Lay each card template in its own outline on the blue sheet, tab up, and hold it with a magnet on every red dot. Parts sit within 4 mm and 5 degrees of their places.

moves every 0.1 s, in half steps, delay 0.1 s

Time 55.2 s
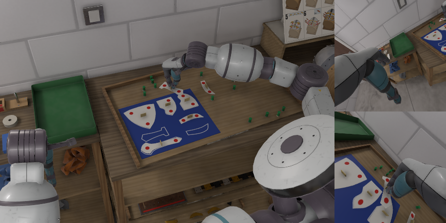C546 R509781558500600500439500579000t521546653i525563655m509555579e639737514 L412728411501600500545500411119t521514652i530370654m506370654e433744300

R480500440501570498500e426476494
R481500443500570497500e419472491
R480502440500568497500e411470488
R480500440500568497500e406476484
R482500438500568497500e403472479
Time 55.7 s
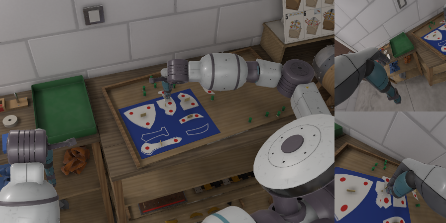C546 R505781543499600501496499600000t521546653i525563655m509555579e622731512 L412728411501600500545500411119t521514652i530370654m506370654e433744300

R480502440497570498500e402448471
R480500440497570498500e405426463
R482500438498570496500e404422455 Le499502502
R483498440500568497500t503512496i502490496m500501499e405430450
R482500441500568497500e410432444
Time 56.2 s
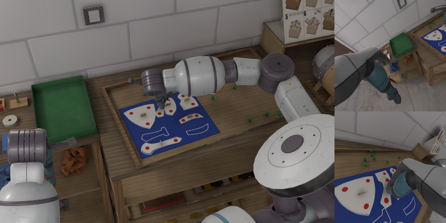C546 R500781527499600501554500584000t521546653i525563655m509555579e599718505 L412728411501600500545500411119t521514652i530370654m506370654e433744300

R482498441497570498500e412438441
R480502437497570498500e417446437
R478510436498568499500e424476448
R478532436498558499500e445540480
R480552440496544499500i501493498e458556493
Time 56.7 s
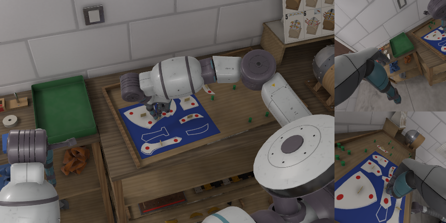C546 R495782511500600502593500538000t522545653i526561654m509556578e579705491 L413728411501600500545500411119t521514652i530370654m506370654e433744300

R489564462496524499500e467532490
R493552482497510500500e477506487
R498534493e488502493
R500522497e496506499
R500510500e498500499
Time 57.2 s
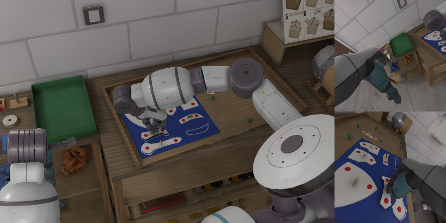C546 R492795503500600501598500517000t522545653i526562654m509556578e571712489 L412728411501600500545500411119t521514652i530370654m506370654e433745300

hold
hold
hold
hold
R502502497500502500500e496478489
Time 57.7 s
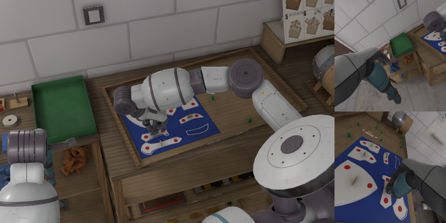C546 R492796503500600500598500517000t522545653i526562654m509556578e571712489 L412728411501600500545500411119t521514652i530370654m506370654e433745300

R506502495500504500500e493458480
R505500496500504500500e493466482
hold
hold
Rt503514496
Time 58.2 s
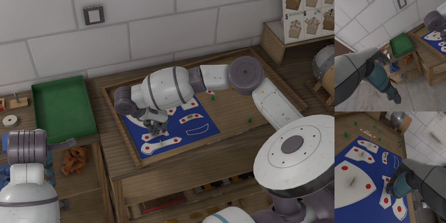C546 R493796502500600501599500515000t522545653i526562654m509556578e570706486 L412728411501600500545500411119t521514652i530370654m506370654e433745300

hold
hold
Rt501507498i500496499
R500502500t500499500i500499500
R500502500500498500500i500501500e501510506
Rt500499500e504512508
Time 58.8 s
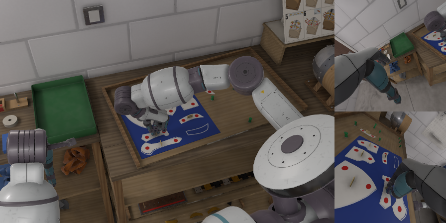C546 R493796502500600501599500515000t521545653i526563655m509556578e570706486 L412728411501600500545500411119t521514652i530370654m506370654e433745300

Rt501500500
Rt501500500i500503501
R500500500500502500500t501497499i499508502m500500501e495492494
R500494500t501492499i498515501m500499506
R500478500t500488499i498514499m500499507
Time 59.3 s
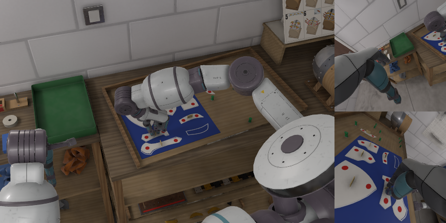C546 R493796502500600500599500515000t522541653i526564655m509556579e570707486 L413728411501600500545500411119t521514652i530370654m506370654e433745300

R505460504t500492500i498514499m500500507e512492507
R522448527t500498501i499508500m500500507e537504528
R543450553t500502501i499503501m500500506e548488529
R559468575t500503500m500499505e549454512
R564484584500498500500t500503500m500500503e547456511
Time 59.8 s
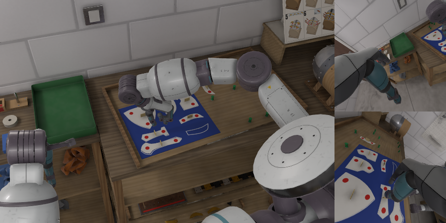C546 R499786509500600500599500515014t522533654i523580655m509555590e577704490 L412728411501600500545500411119t521514652i530370654m506370654e433745300

R566494585t500503500e556480522
R566498585500498500500e557494528
R568502586500498500500e555502530
R566500585500498500500e557514534
R567500584501498498500e555514530
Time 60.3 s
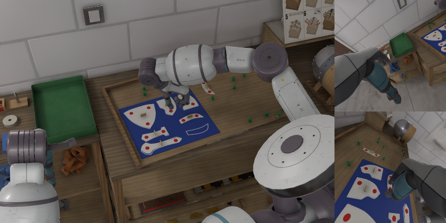C546 R516785531500600500599500517010t522536653i523579655m509555592e591699495 L412728411501600500545500411119t521514652i530370654m506370654e433745300

R566498585501496498500e550508523
R566498585e547502518
R566498585e545504517
R566500585502498501500e544504515
R566502585e542506514
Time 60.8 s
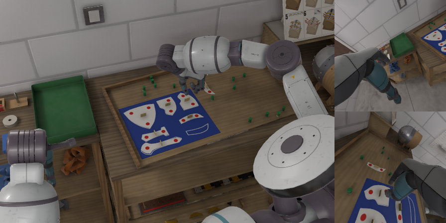C546 R534784554500600500598500519010t522537653i523579655m509555592e604701501 L412728411501600500545500411119t521514652i530370654m506370654e433745300

R566500585e538508513
R566504582501498498500e533514513
R557514571e524516511
R545524557
R525524534
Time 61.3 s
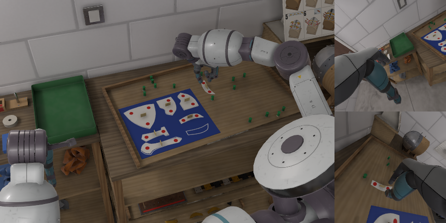C546 R550786574500600499598500521010t522537653i523579655m509555592e613704505 L413728411501600500545500411119t521514652i530370654m506370654e433745300

R510524513
R500514500
R498506499
hold
hold
hold
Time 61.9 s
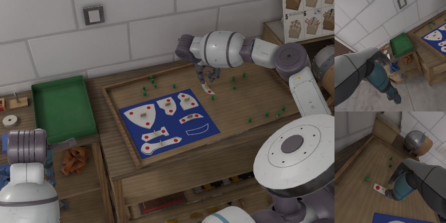C546 R552790577501600500598499521010t522537653i523579655m509555592e614708506 L412728411501600500545500411119t521514652i530370654m506370654e433745300

R500510500t500504500i501495500
R503520500t500505500i501494500
R503528500500498500500t500505500i501493500
R502526501t499505500i500494500
R499520502t499505500i500494500
R498510499t500505500i501493500
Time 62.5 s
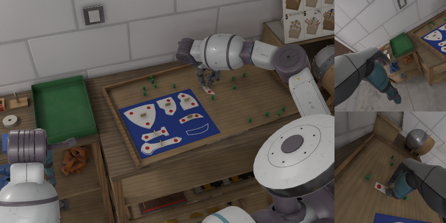C546 R553795577501600500598499521001t522542654i524572655m509555592e614710507 L413728411501600500545500411119t521514652i530370654m506370654e433745300

R498504499t500505500
Rt500505500
Rt500501499i500497499
Rt501505498i501493498m500500499
Rt501509496i502489496m500499496
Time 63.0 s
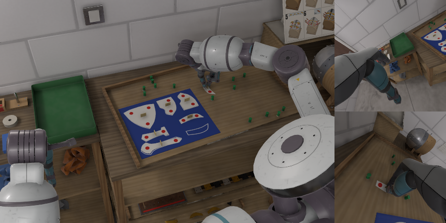C546 R553796577501600500598499521000t521547654i525566656m509555592e614711507 L412728411501600500545500411119t521514652i530370654m506370654e433745300

Rt501512496i502487496
Rt501512496m500500496
Rm500500496
Ri502489496m500500496
Rm500500496
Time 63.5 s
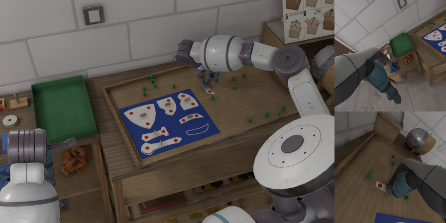C546 R553796577501600500598499521000t521547653i525564655m509554587e614711507 L412728411501600500545500411119t521514652i530370654m506370654e433745300

R500496500
R500480500m500500496
R498458496e502472491
R495436476500496500500e511450486
R491426453500488500500m500501498
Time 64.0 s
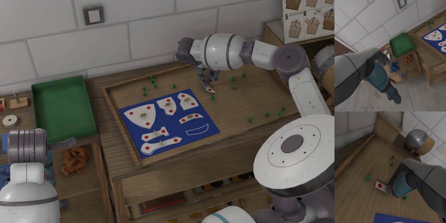C546 R553793577501600500598499521000t521548653i525564655m509554581e614708507 L412728411501600500545500411119t521514652i530370654m506370654e433745300

R488444430500470500500
R484472415500450500500
R482494411498440499500e566468495
R480498410497436500500e567486501
R482502411497436500500e567492501
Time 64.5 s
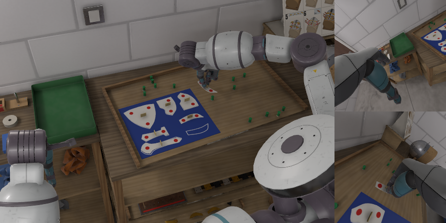C546 R549781559501600501586499551000t521548653i525564655m509555579e626695503 L413728411501600500545500411119t521514652i530370654m506370654e433745300

R482502411497436500500e565510507
R481500413499436502500e561512506
R481500413499436502500e561522509
R482500411497434500500e558528509
R482504411497434500500
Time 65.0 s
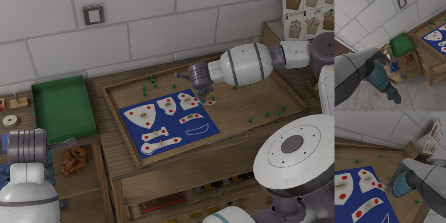C546 R544781536500600501543499590000t521548653i525564655m509555579e642696505 L412728411501600500545500411119t521514652i530370654m506370654e433745300

R482508414497436500500
R481514415497438500500e534506498
R486538426497450500500e520514503
R488558443499466502500e506526509
R491562468499484502500e493532512
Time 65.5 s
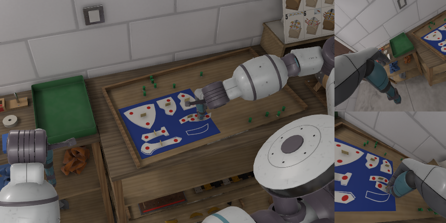C546 R539784514501600501489499599000t521548653i525564655m509555579e651700505 L413728411501600500545500411119t521514652i530370654m506370654e433745300

R497552488e494526511
R498534499497500500500e495516506
R500522500t503512496m500501499
R500510500
hold
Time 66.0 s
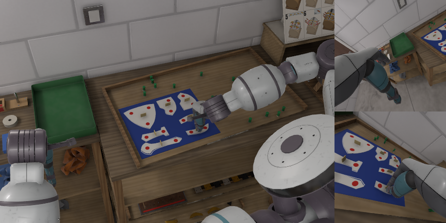C546 R538796509500600500482500598000t521548653i525564655m509555579e650705507 L412728411501600500545500411119t521514652i530370654m506370654e433745300

hold
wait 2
Rt501506498i501495498
Rt499500500i500499500
R500502500500498500500t500499500i500501500
hold
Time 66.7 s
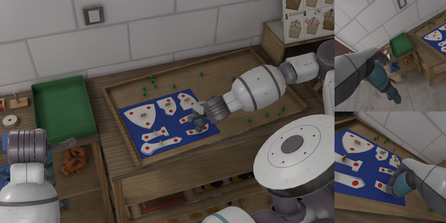C546 R538796509500600500482500598000t521547653i525566655m509556578e650705508 L412728411501600500545500411119t521514652i530370654m506370654e433745300

Rt501499500i500501500
Ri499505501
R500498500500502500500t501497499i498512501m500500501
R499494502t501492499i498517499m500499506
R499476502t500489500i497520499m500499507
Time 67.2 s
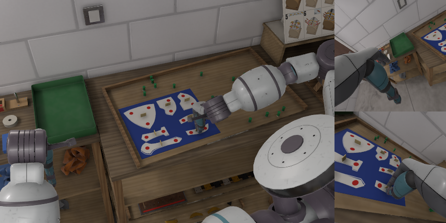C546 R538796509500600500482500598000t522543653i524569656m509556579e650706508 L412728411501600500545500411119t521514652i530370654m506370654e433745300

R495458506t500494500i499509499m500497508
R481444528502506501500t500499501i500501501m500498506e493476492
R465446553502512504500m500499505e478476493
R453464565506522509500e461486498
R453486565507530510500m500500503e452500504
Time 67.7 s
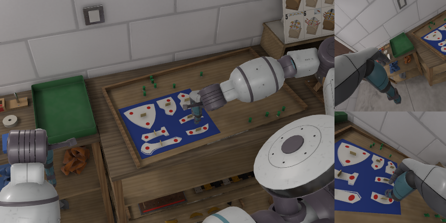C546 R533785517498600501488499599010t522536654i523580655m509553590e649701506 L413728411501600500545500411119t521514652i530370654m506370654e433744300

R457498563508534513500m500501502e448510506
R460500560509536514500m499501502e444512505
R459500557509536514500e444514505
R459502557510536513500e442514504
R458502559510534513500e439514501
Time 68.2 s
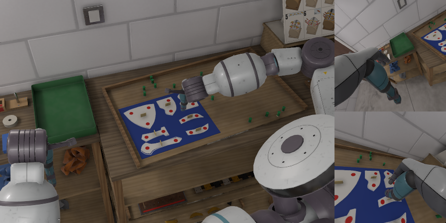C546 R522784533488599509520493598010t522536654i524580655m508554592e635703507 L413728411501600500545500411119t521514652i530370654m506370654e433744300

R458502559510534513500e440514500
R459500557509536514500e438516498
R459500557509536514500e437520497
R459502557509534512500e435524496
R459502557509534512500e432524494
